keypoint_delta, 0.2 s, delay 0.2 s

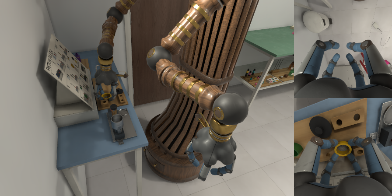R -230 680 853, -9 100 -3, -65 -9 -75, 52, tips 0 -35 178, 35 0 179, -1 36 178, -36 0 179. L 216 589 343, 0 100 2, 49 -2 87, 40, tips 0 30 179, 30 0 179, 0 -30 179, -30 0 179. Base. Camera 1514, 1 63 77, 100 -2 0

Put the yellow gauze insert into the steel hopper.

R500496500489498488510501512t500520491i470500484m500472487r530500484 L500500500502500503498500496t500500500i500500500m500500500r500500500 B500500500
